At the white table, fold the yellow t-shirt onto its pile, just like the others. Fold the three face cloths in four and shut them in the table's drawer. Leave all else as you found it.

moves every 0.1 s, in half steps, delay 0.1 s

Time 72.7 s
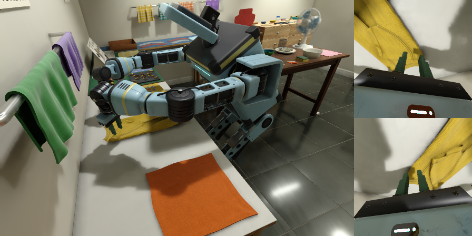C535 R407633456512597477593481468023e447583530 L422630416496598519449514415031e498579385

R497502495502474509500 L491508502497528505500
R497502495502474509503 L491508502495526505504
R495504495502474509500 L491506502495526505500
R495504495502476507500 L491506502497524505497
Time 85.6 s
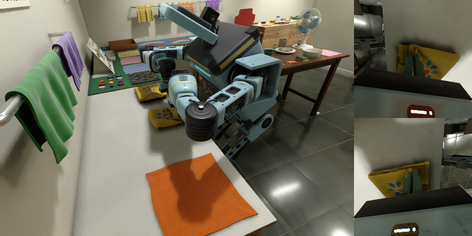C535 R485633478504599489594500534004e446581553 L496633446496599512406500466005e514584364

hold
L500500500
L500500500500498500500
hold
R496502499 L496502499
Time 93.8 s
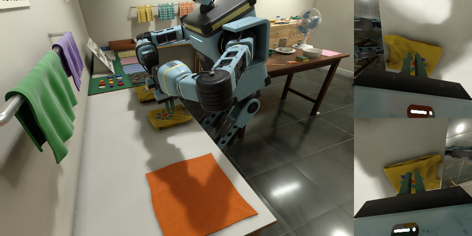C535 R473622475517598494593486535011e446561554 L485622441508598516406513467011e524560369

R522500462 L525500463500496498500 B505484491
R522500462498496500500 L527500463500496498500 B504483491
R522500462 L527500463 B504483491
R522500462500496502500 L525500463500496500500 B504484491
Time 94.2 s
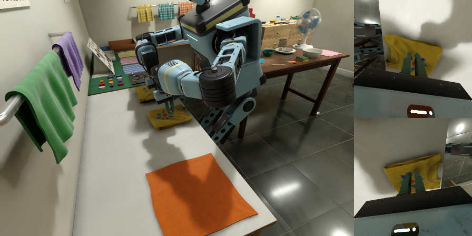C535 R472622475517598493593486535011e445563554 L485622441509598516406514467011e527558372

R522498462e510494457 L525500465 B504485491
R521500464500496500500e509494461 L523500464500496500500 B504485492
R519500465 L523500466 B504485492
R518500467500498500500 L522500470500498500500 B504486493
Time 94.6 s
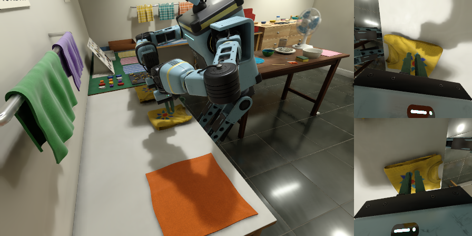C535 R473622475517598493593486535011e444562554 L485622441509598516407514467011e530557374

R518498469500498500500 L521500472500498500500 B504487493
R518500469500496500500 L522500470500496500500 B503488493
R515500473 L519500472 B503489494
R514500477500498500500 L518500478498498500500 B503489494
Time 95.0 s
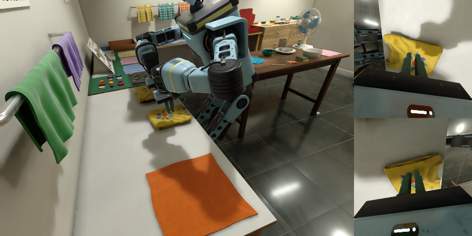C535 R472622475517598493593486535011e445562554 L485622441509598517407514467011e534556378

R511500478 L515500479 B503490495
R509500480500498500500 L512500482500498500500 B502492495
R511500482 L510500484 B502493496
R510500486 L510500484500498500500 B502494497
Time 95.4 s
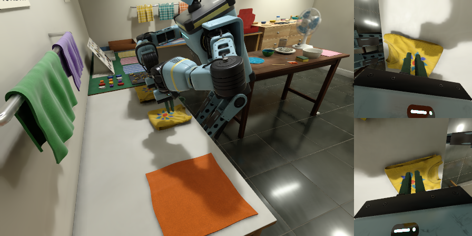C535 R472622475517598494593486535011e446563554 L485622442509598516406514468011e536554382

R507500489 L507500489 B501495498
R504500493 L504500493 B501497498
R503500495500498500500 L503500495 B500498499
R501500496
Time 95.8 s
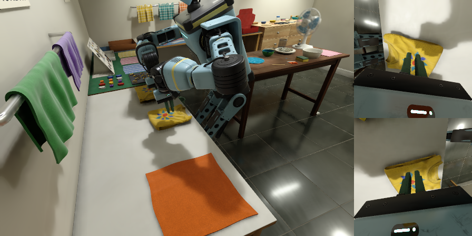C535 R472622476517598493593486534011e446563554 L484622442509598516406514467011e537554383

hold
hold
L500500500
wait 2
R489504495500500500506 L488504497500500500506
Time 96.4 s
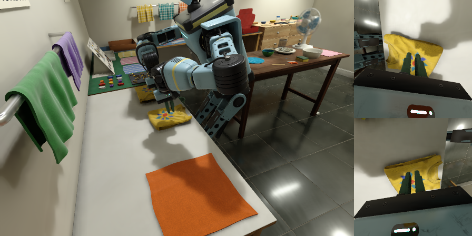C535 R472622475517598494593486535011e446563554 L485622441509598516406514467011e537554383

R478508490500500498514 L475508492500500498514
R468512486 L465510490
R465512483500502498510 L464512487500500498510
R463512481 L462514487
